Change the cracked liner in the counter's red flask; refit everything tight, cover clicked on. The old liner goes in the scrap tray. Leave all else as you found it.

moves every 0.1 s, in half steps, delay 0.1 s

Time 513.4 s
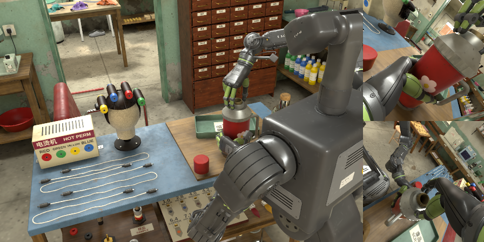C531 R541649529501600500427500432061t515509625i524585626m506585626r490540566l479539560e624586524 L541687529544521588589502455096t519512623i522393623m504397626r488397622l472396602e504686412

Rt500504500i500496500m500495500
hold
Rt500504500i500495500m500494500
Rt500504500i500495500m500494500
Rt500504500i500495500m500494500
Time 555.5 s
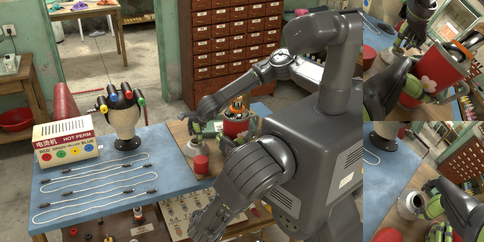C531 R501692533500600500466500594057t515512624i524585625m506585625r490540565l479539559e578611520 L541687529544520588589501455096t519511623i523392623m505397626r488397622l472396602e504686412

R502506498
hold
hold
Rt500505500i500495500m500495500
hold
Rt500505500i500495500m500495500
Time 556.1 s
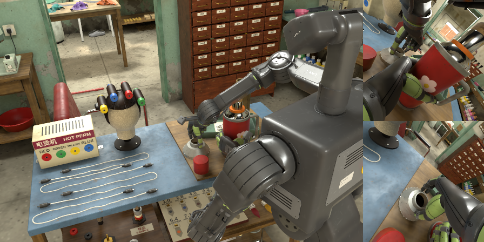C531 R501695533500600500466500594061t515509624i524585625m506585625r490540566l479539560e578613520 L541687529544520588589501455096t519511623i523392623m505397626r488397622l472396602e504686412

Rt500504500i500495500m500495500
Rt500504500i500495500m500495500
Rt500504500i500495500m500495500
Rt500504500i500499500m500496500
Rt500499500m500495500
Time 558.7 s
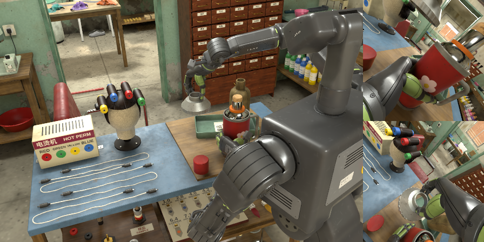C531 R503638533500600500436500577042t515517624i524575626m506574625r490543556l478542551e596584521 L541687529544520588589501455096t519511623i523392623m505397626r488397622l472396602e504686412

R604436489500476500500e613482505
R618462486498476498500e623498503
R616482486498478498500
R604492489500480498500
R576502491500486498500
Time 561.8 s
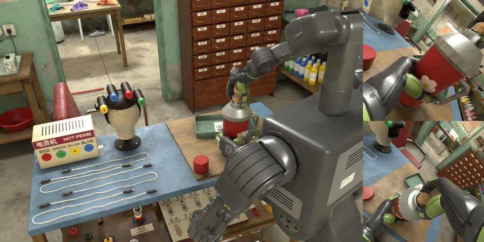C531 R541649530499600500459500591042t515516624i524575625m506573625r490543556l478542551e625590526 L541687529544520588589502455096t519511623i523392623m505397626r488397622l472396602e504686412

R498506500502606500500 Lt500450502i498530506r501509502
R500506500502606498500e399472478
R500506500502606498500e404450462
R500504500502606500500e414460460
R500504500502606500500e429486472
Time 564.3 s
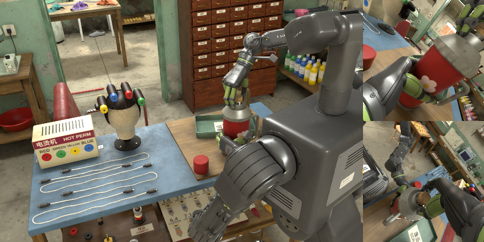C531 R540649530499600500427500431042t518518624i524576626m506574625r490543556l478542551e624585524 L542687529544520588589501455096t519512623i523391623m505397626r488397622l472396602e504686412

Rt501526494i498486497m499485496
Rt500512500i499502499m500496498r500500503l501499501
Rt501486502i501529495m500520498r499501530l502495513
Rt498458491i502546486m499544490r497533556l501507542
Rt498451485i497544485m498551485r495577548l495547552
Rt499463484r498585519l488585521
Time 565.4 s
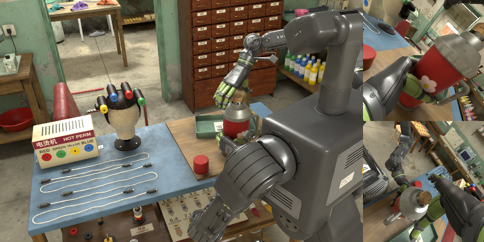C531 R541650530500600500427500431096t515464607i521630607m504630608r488628606l470622587e624586524 L541687529544520588589501455096t519512623i522392623m505397626r488397622l472396602e504686412

R500500498500472500500t500509509i500497502m500499501r500496505l501498503
R499502496500452500500t500509506i500495503m500498500r500496504l501497503
R497504496500432500500t500501501i500496504m500496504r500496503l501496504
R498506498500414498500t500500499i500497503m500496504
R500506498502402498500i500497503m500496503
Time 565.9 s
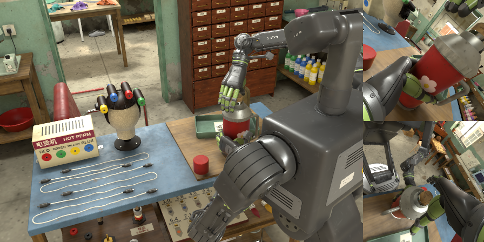C531 R541651530499600500463500407096t515473614i521621615m504623615r488621613l472616593e616589526 L541687529544520588589501455096t519512623i522392623m505397626r488397622l472396602e504686412

R499506496500400500500t500501500i500497501m500497502
R499506496500398500500t500501501m500497502e411512486
R499506496502398500500t500502501i500499501
R499506496502396500500t500503502i500498501
R500506498502396498500t500516507i500491504m500495502
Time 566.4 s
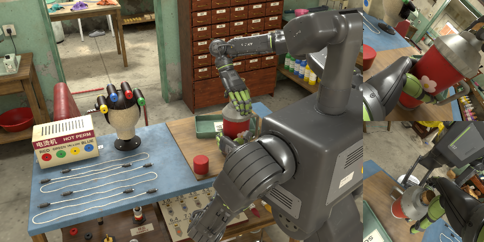C531 R540654530499600500554501416096t515474615i521618616m504619618r488619614l472616594e593594524 L541687529544520588589501455096t519512623i522392623m505397626r488397622l472396602e504686412

R500506498502398498500t500504502i500498501m500499500e458480476
R500506498500396500500t500497499i500503499m500501500e470464475
R500504498500396500500
R502504498500398500500
R502506498500396500500
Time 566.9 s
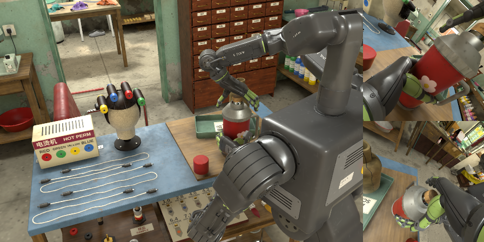C531 R540656530500600500600500497096t515476617i521617617m504618618r488619614l472616594e585588519 L541687529544520588589501455096t519512623i522392623m505397626r488397622l472396602e504686412

R500506498500398500500e522474499
R500506498500398500500
R502508498500396500500
R502508498500398500500
R500506498500398500500
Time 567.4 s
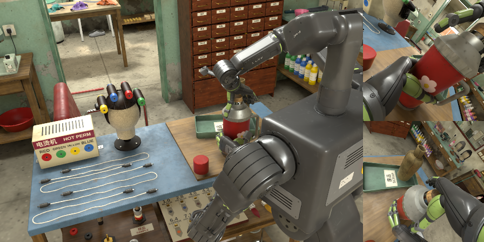C531 R540658530500600500558500581096t515476616i521618617m504618618r488619614l472616594e594582520 L541687529544520588589501455096t519512623i522392623m505397626r488397622l472396602e504686412

R500506498500398500500
R500506500500398500500
R502506498500398500500
R502506498500398500500
R500508498498396500500
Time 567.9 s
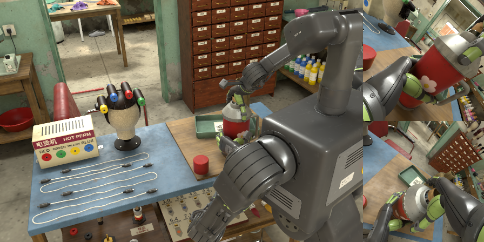C531 R540660530500600500466500594096t515476616i521618617m504618618r488619614l472616594e615583524 L541687529544520588589501455096t519512623i522392623m505397626r488397622l472396602e504686412

R500506500498410500500 Lt502450502i498530506r500508501
R500504500500432502500
R500502500500456502500
hold
R500502498500498500500
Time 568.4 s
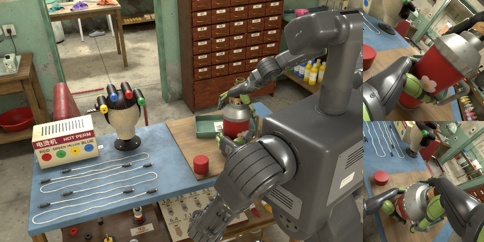C531 R540661530499600501416499554096t515476616i521618617m504618618r488619614l472616594e633589524 L541687529544520588589502455096t519512623i522391623m505397626r487397622l472396602e504686412

hold
Rt500501500i500499501m500499501r500499501l500499501
Rt500506503i500495503m500495503r500496503l500495504
Rr500495503
Ri500494503m500495503r500495503l500495504
Rt500497498i500496503m500495503r500495503l500495503
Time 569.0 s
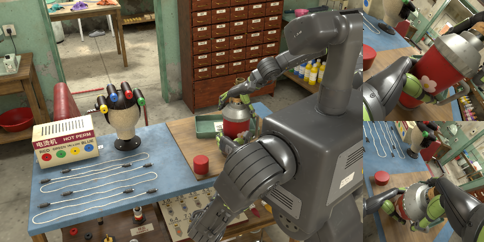C531 R540661530499600501416499554096t515480618i521614619m504615621r488616617l472612597e634589524 L541687529544520588589502455096t519512623i522391623m505397626r487397622l472396602e504686412

Rm500495503r500496503l500495503
Ri500496503m500495503r500496503l500496503
Rt500498499i500493503m500495502r500495502l500496503
Ri500493503m500495501r500494501l500497502
Ri500498501m500495501r500494501l500497502
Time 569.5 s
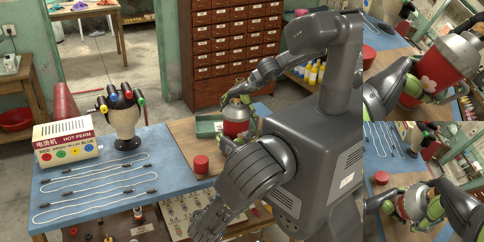C531 R540661530499600501416499554096t515477616i521609623m504607625r488609621l472605602e634589524 L541687529544520588589502455096t519512623i522391623m505398626r487397622l472396602e504686412

Rm500495500r500494500l500498501
Ri500499500m500495500r500494500
Rt500505502i500495502m500499500r500497500l500497502
Rt500520507i500486504m500495501l500498501
R502502498t502536508i499477505m500489501
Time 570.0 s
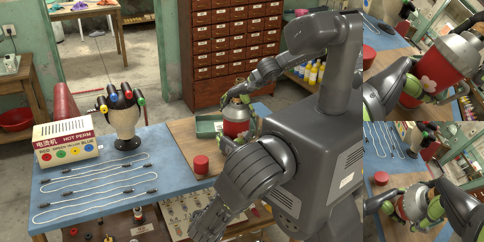C531 R540661530499600501416498554096t515479617i521607624m504603625r488600621l472601604e634589524 L542687529544520588589502455096t519512623i522391623m505398626r487398622l472396602e504686412

Rt503546506i499471505m500485501
Rm500484500
R500504500500512498500i499471505
R500506500500528500500i499469505m501482500
R498506498502550500500t501541502r500492501
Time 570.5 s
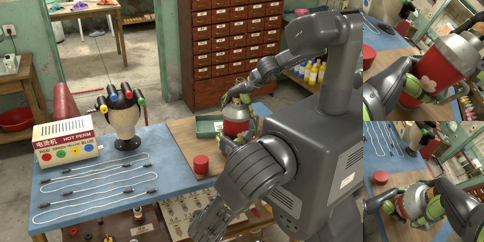C531 R541661530501600500419501558096t517485622i521608624m504604625r488600621l472600605e633588524 L541687529544520588589502455096t519512623i522391623m505397626r487397622l472396602e504686412

R498508498502572500500
R496508499502590502500t499541502i499467505
R496508499504602501500r500496501e402488502
R496508501504608501500e393488495 Lt501450502i498532506r501509502
R496506501506610499500t500540503r501496501
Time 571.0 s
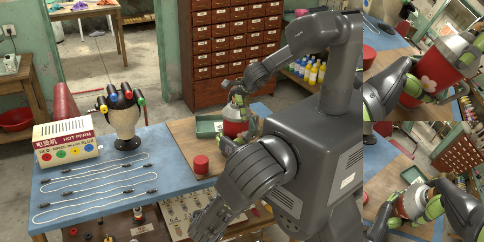C531 R541661529500600498480502598096t515484622i521607624m504604625r487599622l472600605e617586525 L541687529544520588589502455096t519512623i522391623m505397626r487397622l472396602e504686412

R496506501506612499500t501540503r501493501
R496506503506612499500
R498506502505610497500
R500508500504610497500t503539503i498468505m501481500e424510479
R498508500504610497500e436506478
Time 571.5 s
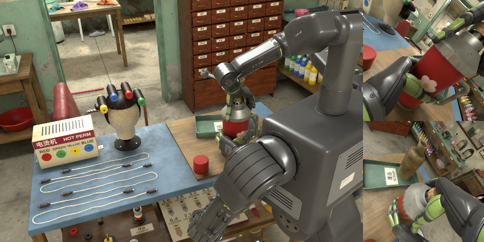C531 R540661529499600498573502568096t513484621i522607624m504604625r487599622l472600605e595588523 L541687529544520588589501455096t520512623i522392623m505398626r487398622l472396602e504686412

R498506502505610497500e451522488
R498506502503610495500t504538503i499467505 Lt499450502i499530506r501508501
R500508502501610496500
R500506502502612498500
R500506502502610498500t504537503i498466505m501479501
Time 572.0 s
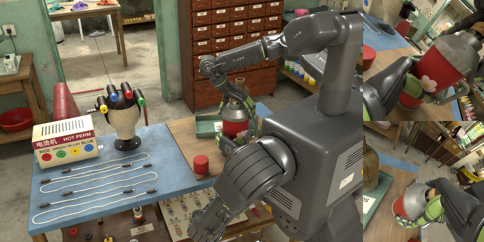C531 R540661529499600500597501475096t514485622i521607624m504604625r487599622l472600605e585593520 L541687529544520588589501455096t520512623i523391623m505398626r488398622l472396602e504686412

R500506502502610498500
R501506504502610498500e536512517
R503508504500610498500t502536503i499465505r501493501
R503508504500610498500
R505508503498600498500
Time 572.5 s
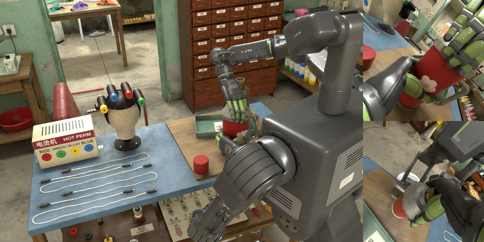C531 R540661529499600501531502405096t516485622i521607623m503604625r487599622l472600605e593597525 L541687530544520588589501455096t519512623i523391623m505398626r488398622l472396602e504686412

R505508503498582498500t499535503
R503508504498564498500
R502508502498548498500
R502506502498540498500
R503506504496538499500t506534504i496465505 Lt499450502i498533506m500518500
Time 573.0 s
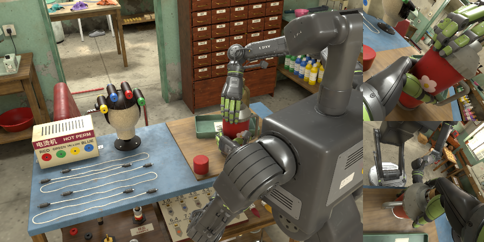C531 R540661529499600502472502404096t510485621i523607624m505605626r488599622l472600605e610595528 L541687529545520587589501454096t519512623i523391623m505397626r488397622l472396602e503686412

R503506504496538499500t508534504
R502508502498538500500
R501508504498532500500t512535504
Rt516535504i493465504m497478500
R501506506t519535504m496477500
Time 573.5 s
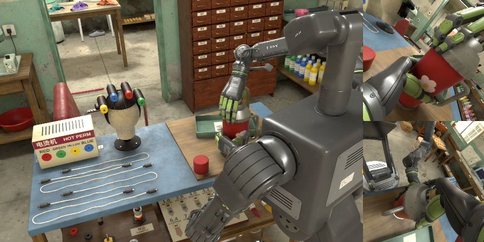C531 R540662529500600502451501413096t503485620i526606624m507605626r488600622l472600605e616594528 L541687529546520586588501453096t518512623i523393623m505397626r488397622l472396602e502686412

Rt521536504m495477500 Lt502450502i498530506m498519500
Rt520536504i493467504m497478500
Rt507518505i496485504m498490501r500497501
R503506504498516498500t499500500i500501500m501501500r500501500
Rt499498498i500502498m501503499r500503500l500503498
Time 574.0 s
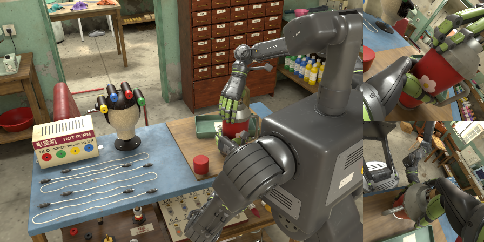C531 R540662529500600501451501413096t504485620i526607624m506605626r488600622l472600605e616594528 L541687529546520586588501453096t518512623i523391623m505397627r488398622l472396602e502685412

Rt501496498i500505497m501505498r500504500l500505497
Rt505492497i497511493m500511494r500514494l500512493
Rt511490495i496513490m498511493l500511493 Lt503450502i498533506r500508501
Rt508494497i496513490m498508495r500512494l500509493
Rt510498499i496505495m498503498r500507497
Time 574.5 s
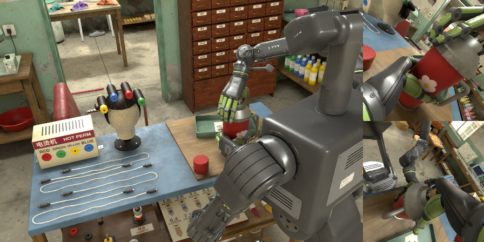C531 R540662529499600501447500415096t510474615i524618618m506617619r487613617l472612597e618594528 L541687530544520587589501455096t519512623i522392623m505397627r488398622l472396602e503686412

Rt504502502i498498501r500504498l500502498
Rt502502500l500503497
Rt499502500
Rt497502500
R500500502498486498500t499501500
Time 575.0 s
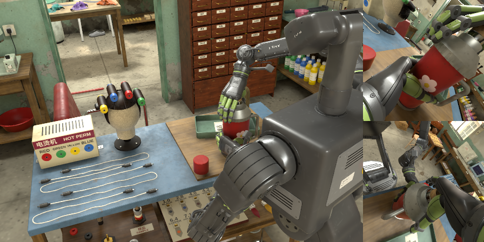C531 R540662529499600501446501416096t515475616i521618617m504618618r487619614l473612596e618594528 L541687530544520588589501455096t520512623i522393623m505397627r488398622l472396602e504686412

R500492502498462498500t500501499
R500482500500436498500t502499499 Lt500450502i499530506r500508501
R497472496500418498500t501499500
R497466495500408498500
R499466494500406498500
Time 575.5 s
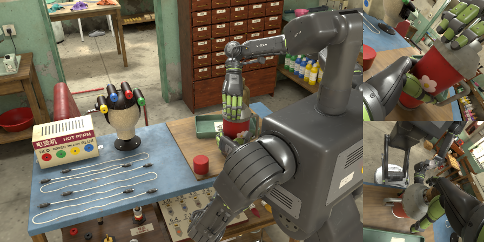C531 R540658530499600501495501400096t515476616i521618617m504618618r487619614l473612596e607596527 L541687529543520588589502455096t519512623i522390623m505397627r488398622l472396602e504686412

R501466496500406498500
R499464496500406498500
R499464496500406498500e439470472
R499466496502406498500e452456467
R499464496502406498500e467452468 Li499534506m499518499
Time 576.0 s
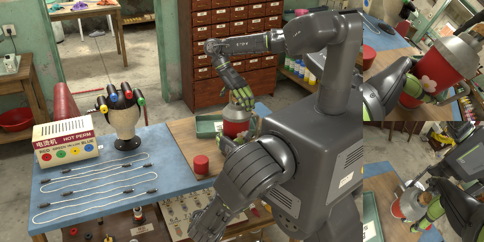C531 R540649530499600500574501433096t515476616i521618617m504618618r487619614l473612596e589592522 L541687529543520588589501455096t519512623i522390623m505397627r488398622l472396602e504686412

R501466496500406498500e482454473
R497456495500402500500e495448475
R490442490500398500500e505446474 Li499530506r500509502
R468444472500404500500e490444463
R439464451500418498500e466456454
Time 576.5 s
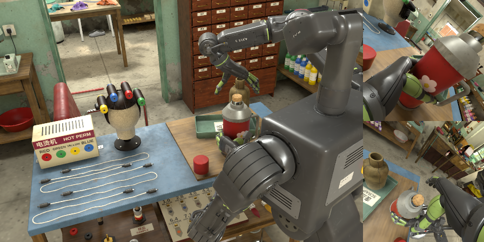C531 R538637529499600501598500518096t515476616i521618617m504618618r487619614l473612596e586578515 L541687529544520588589501455096t519512623i523391623m505397626r488398622l472396602e504686412

R418496437500438498500e442484455 Li499534506r500508501
R406526431500454500500
R409550433500464500500e425546475
R417568435500466500500e429578492 Li499530506
R432588447500466500500e442604506
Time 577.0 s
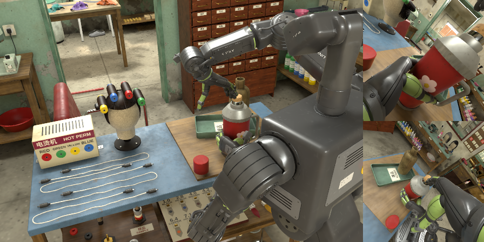C531 R516643512501600501577499564096t515476616i521618617m504618618r487619614l473612596e571577504 L541687529544520588589501455096t519512623i523393624m505397626r488398622l472396602e504686412

R449602459500466502500e458616513
R468608474498468502500e477616517
R487608486498470502500e492614520
R499588494500476502500e506584517 Li498534506
R502556498500484502500e506552509 Le493498504
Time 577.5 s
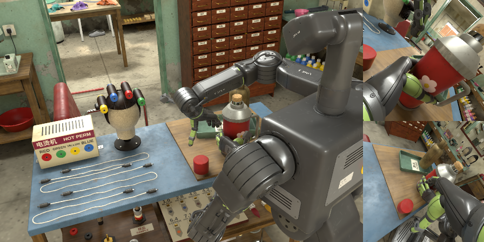C531 R505670504501600500554500584096t515476616i521618617m504618618r487619614l473612596e561606507 L541687529544520588589501455096t519512623i523391623m505397626r488398622l472396602e504686412

R502528500500492500500e503530505
R502508500 Lt501449502i499530506
hold
hold
Rl499503498 Li498533506
Ri500499501
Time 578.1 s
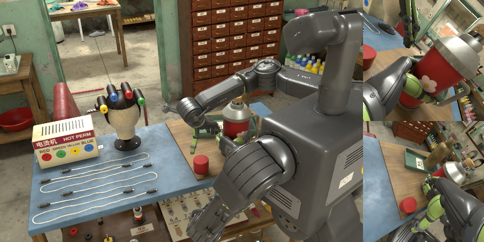C531 R505676504500600500550500587096t515476616i521618617m504618618r487619614l473612596e562614508 L541687529544520588589501455096t519512623i523391623m505398626r488398622l472396602e503686412

Rt500503502i501496503m500498501r500490503l499500500
Rt501507505i502492506m501494504r500453501l501476511
Rt501510506i502489506m502490506r501431478l505441505
Rt502509505m502490506r502438454l507429476
Rt500506502r502467454l505452455
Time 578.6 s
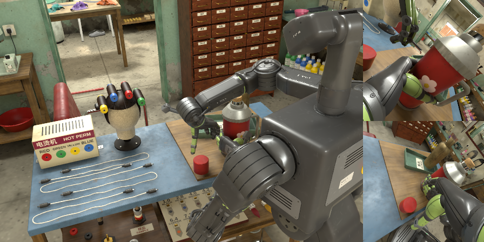C531 R505676504500600500550500587096t515481621i523611622m505613622r488572614l474587606e562614508 L541687529544520588589501455096t519512623i522393624m505397626r488398622l472396602e503686412

Rt499503501i500499501r501491476l502482463
Rl500499482
Rr500500498
Rt500502501i500497501m500499500r500500496
R500508498t500512502i500486502m500488500l501500499
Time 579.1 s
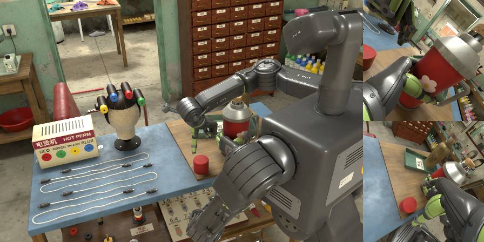C531 R505676504500600500550500587096t515487623i524606624m507606625r490540570l478539561e562614508 L541687529544520588589501455096t519512623i522393624m505397626r488398622l472396602e503686412

R497524496500500502500i500487501e500524498
R495540497t500507501i500495500m500489500e499544496 Li499529505
R498552498t500503500i500498500e499548494
R502560498t500502500i500499500e498552492
R502558498e502554491
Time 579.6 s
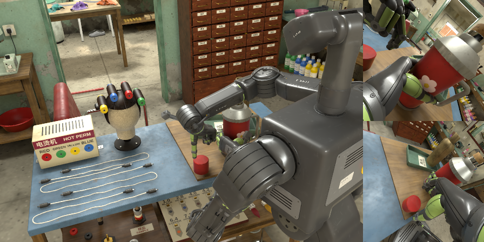C531 R504684504500600500550500587080t515499625i523595626m506593626r490540567l479539560e561621507 L541687529544520588589501455096t519512623i522394624m505397626r488398622l472396602e503686412

R502558500t500504500i500498500m500497499r500500499e502550489
R502558500t500519500i500491500m500490499r500500497l500501498e503552487
R502550500t500506500i500497500m500497500r500500499l500500499e502546487
R502536498t500496499i500502499m500504500l500500501e500530490
R502520498t500489499r500500501l500500501
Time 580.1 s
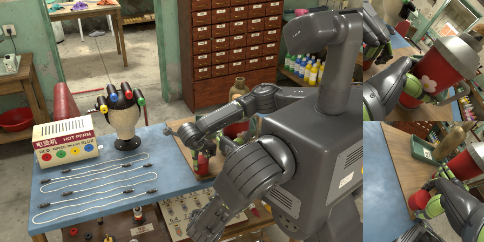C531 R504700504500600500550500587059t515512625i523587626m506586625r490540565l479539558e562635504 L541687529544520588589501455096t519512623i522394624m505397626r488398622l472396602e503686412

Ri500504500m500504500
Rt500497500
R502498500
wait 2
Rt500505500i500496500m500495500
hold
Ri500496500m500495500
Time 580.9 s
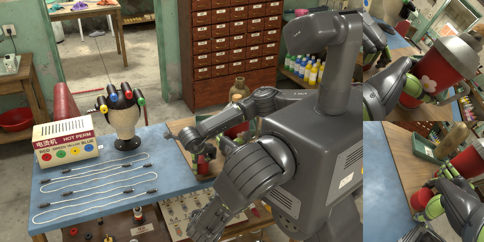C531 R504703504500600500550500587075t515502625i523592626m507591625r490540566l478539559e562637504 L541687529544520588589501455096t519512623i522394624m505397626r488398622l472396602e503686412

Rt500504500i500496500m500495500
Rt500504500i500496500m500495500
Rt500504500i500496500m500495500
Rt500504500i500496500m500495500
Rt500504500i500495500m500495500 Lt502449501i500528505r500509502
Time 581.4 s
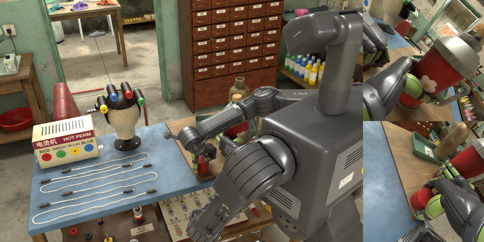C531 R504703504500600500550500587061t515509624i523585626m506583625r490540566l478539559e562637504 L541687529544520588589501455096t519512623i522394624m505397626r488398622l472396602e503686412

Rt500504500i500495500m500495500
Rt500499500i500495500m500501500
Rt500501500i501500500m500499500
Rt501521497i499491499m500490498r500501499l501500499
Rt503541490i498483497m499481495r500500497l501500497
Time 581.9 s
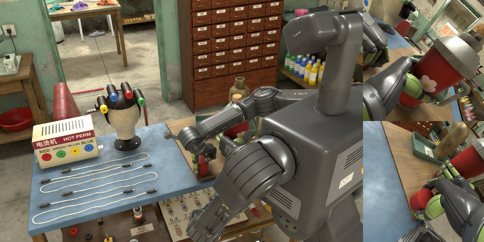C531 R504703504500600500550500587056t515510624i524581626m506580625r490540566l478539559e562637504 L541687529544520588589501455096t519511623i523394624m505397626r488398622l472396602e503686412

Rt504550484i498475495m499476492
R502496498t504548484r500500497
R502482498t504549483i498472494m500474491r500500497l501501498
R500462500t505549482l501501498
R500428500m499474491r500500497l500501498
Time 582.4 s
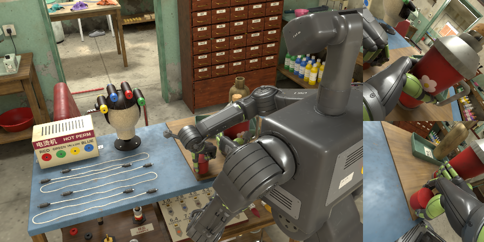C531 R504701503499600500550500587051t515513625i524579626m507578625r490540561l479540556e562636504 L541687529544520588589501455096t519511623i523394624m505397626r488398622l472396602e503686412

R502396500
R502378500r500501497l500500498
R502370500e497402513
R506368501i497473493r500501498l500501498e500378508 Le500500500
R514370507e511378506
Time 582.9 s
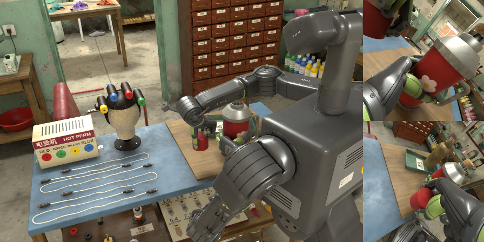C531 R504671504499600500550500587050t515513625i524579626m506578625r490541558l479540553e562619508 L541687529544520588589501455096t519511623i523394624m505397626r488398622l472396602e503686412

R528378519e530384508
R545382532r500501499l500501499e551376510
R567398546e573374509
R581416555e589382506
R593432563t506549481r500501499e599404506
